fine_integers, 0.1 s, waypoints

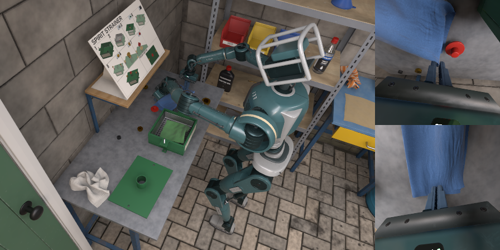R 591 -212 15, 3 11 -99, 100 8 4, 3. L 663 21 64, 46 -7 -88, 15 99 0, 8. Base. Camera -6 985 1228, 27 -59 -76, -86 -51 9
59085,-21185,1499,-20859,-22708,-1637,280,66303,2095,6401,1977,26479,-558,838,0,0,0

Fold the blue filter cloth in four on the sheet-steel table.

58999,-21201,1220,-20813,-22713,-1680,638,66363,2115,6308,1887,26508,-519,0,-1,1,0
